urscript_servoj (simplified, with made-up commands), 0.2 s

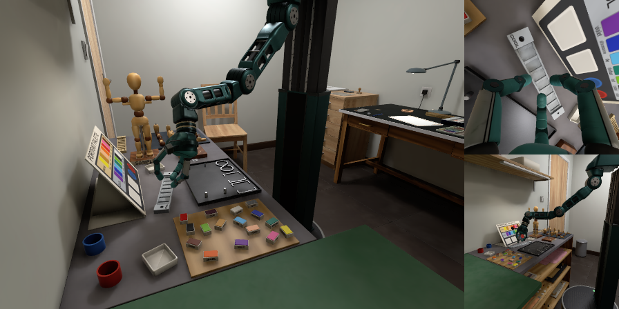R joints -6 42 47 27 -70 80, 677 77 861, 37 -21 -90, 2 -97 24, 35, tips 0 -28 152, 21 12 152, -22 12 152. Torso joints 722. Base. Camera 981 732 1215, -61 -71 -37, -76 65 -1
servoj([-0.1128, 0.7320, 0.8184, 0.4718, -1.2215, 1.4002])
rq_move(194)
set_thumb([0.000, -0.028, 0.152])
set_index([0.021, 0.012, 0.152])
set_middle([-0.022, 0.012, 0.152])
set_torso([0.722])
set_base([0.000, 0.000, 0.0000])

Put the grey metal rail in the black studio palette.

servoj([-0.0643, 0.6936, 0.8579, 0.4653, -1.1662, 1.4272])
rq_move(212)
set_thumb([0.000, -0.027, 0.153])
set_index([0.024, 0.014, 0.153])
set_middle([-0.024, 0.013, 0.153])
